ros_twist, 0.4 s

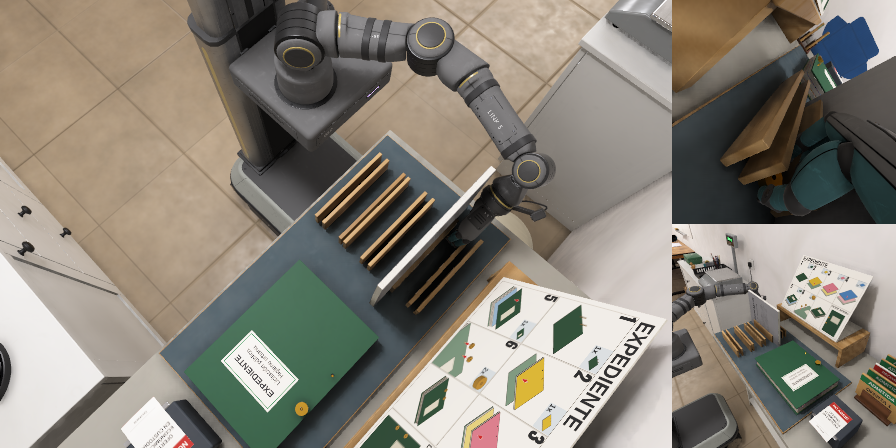R 564 -50 868, -16 -13 -98, -3 -99 14, 11, tips 12 20 105, 14 50 105, 6 37 59. Base. Camera 573 -421 1833, -21 21 -95, 72 70 0

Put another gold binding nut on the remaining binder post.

twist: {linear: {x: 0.007, y: 0.005, z: 0.080}, angular: {x: 0.00, y: 0.00, z: 0.00}}
gripper: {position: 0.000}
thumb: {thumb_x: -0.003, thumb_y: -0.014, thumb_z: 0.005}
index: {index_x: -0.004, index_y: 0.013, index_z: 0.008}
middle: {middle_x: 0.000, middle_y: 0.000, middle_z: -0.008}
cmd_vel: {linear: {x: 0.000, y: 0.000}, angular: {z: 0.000}}
